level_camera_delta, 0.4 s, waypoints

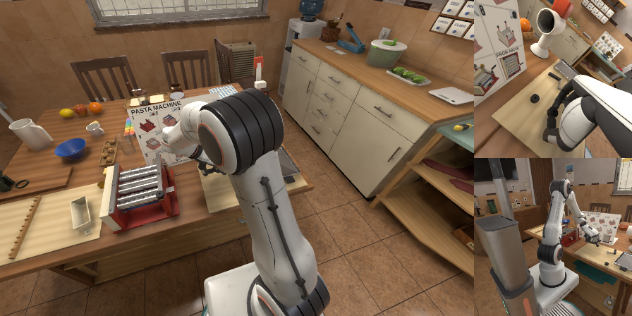R -92 673 564, 0 100 1, 90 0 44, 9, tips 25 45 154, 25 87 156, 9 63 90, -14 60 80, -31 59 72. Base. Head -18 46. Camera 725, 0 72 70, 100 0 0

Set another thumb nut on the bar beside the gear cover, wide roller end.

R478419484500493500491t501507497i501493497m500501498r500500500l501499500 B500500500 E501500
